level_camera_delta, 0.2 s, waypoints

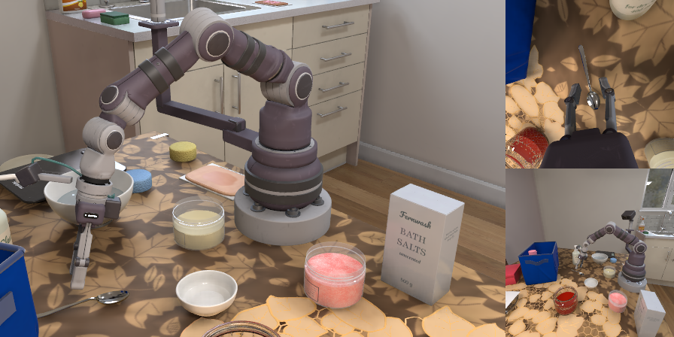R -233 437 627, -23 95 -22, -32 14 94, 33. Camera 492, 0 41 91, 100 -1 0

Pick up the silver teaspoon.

R498524497500501500499
